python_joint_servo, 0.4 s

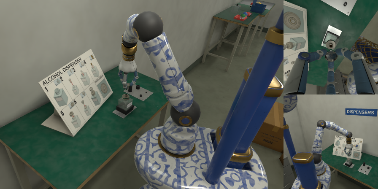R joints 4 29 -59 111 30 57 139, 320 -319 177, 0 0 -100, -81 59 0, 28, tips 0 -20 146, 19 11 146, -19 12 146. Torso joints 533. Base. Camera 226 635 792, 1 -82 -57, -99 -8 10
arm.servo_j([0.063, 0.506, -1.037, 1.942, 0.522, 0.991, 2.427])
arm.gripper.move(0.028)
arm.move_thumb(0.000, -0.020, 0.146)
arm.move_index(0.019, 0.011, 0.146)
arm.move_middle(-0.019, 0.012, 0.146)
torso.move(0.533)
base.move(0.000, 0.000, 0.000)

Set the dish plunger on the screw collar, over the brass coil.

arm.servo_j([0.074, 0.511, -1.028, 1.943, 0.532, 0.991, 2.417])
arm.gripper.move(0.013)
arm.move_thumb(0.000, -0.011, 0.142)
arm.move_index(0.007, 0.004, 0.140)
arm.move_middle(-0.007, 0.004, 0.140)
